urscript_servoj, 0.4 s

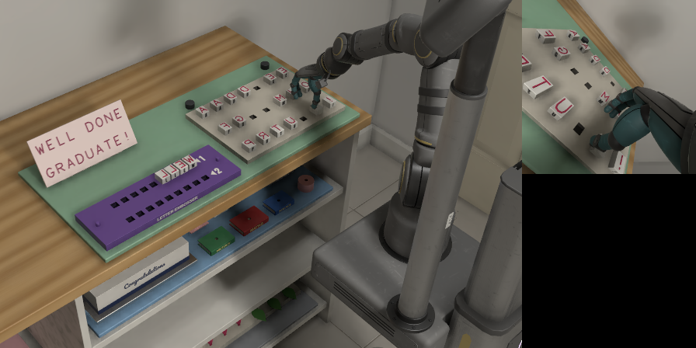R joints 52 21 35 111 10 18 -33, 515 -122 68, 0 0 -100, 100 4 0, 43, tips 13 11 105, 18 67 105, 3 67 105. Torso joints 523. Base. Camera -519 987 1146, 55 -51 -66, -66 -75 3
servoj([0.9150, 0.3683, 0.6092, 1.9315, 0.1659, 0.3135, -0.5815])
rq_move(118)
set_thumb([0.013, 0.011, 0.105])
set_index([0.018, 0.067, 0.105])
set_middle([0.003, 0.067, 0.105])
set_torso([0.523])
set_base([0.000, 0.000, 0.0000])

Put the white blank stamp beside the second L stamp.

servoj([1.0595, 0.4099, 0.6866, 1.9328, 0.1636, 0.3165, -0.6683])
set_index([0.018, 0.066, 0.105])
set_base([0.000, 0.000, 0.0003])
